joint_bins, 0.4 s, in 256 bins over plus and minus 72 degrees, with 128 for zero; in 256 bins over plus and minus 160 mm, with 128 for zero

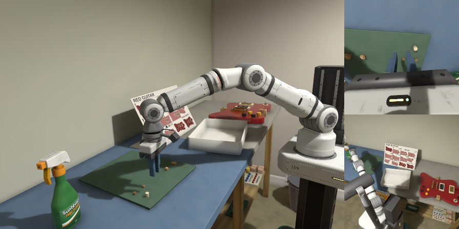R joints 30 55 53 -2 71 42, 676 -369 89, 0 -3 -100, 95 30 -1, 21. Torso joints 513. Base. Camera 1174 203 501, -70 -66 -26, -68 74 -5

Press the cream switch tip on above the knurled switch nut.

125 144 102 128 138 131 48 128 128 128 128
